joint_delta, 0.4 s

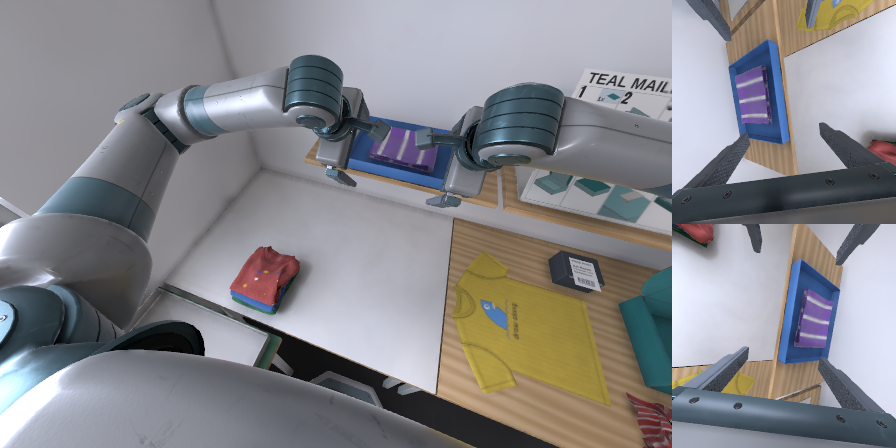R joints 88 29 -78 130 56 -99 4, 592 -65 1308, 63 9 -77, 78 -2 63, 128. L joints 80 37 -67 133 55 -99 -8, 597 122 1307, 62 -12 -77, -78 2 -63, 128. Torso joints 940. Base. Head 18 52. Camera 128 24 1658, 58 19 -79, 31 -95 0

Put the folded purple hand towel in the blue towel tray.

R504509516526544484518500 L508504513522548477520500 B500500500
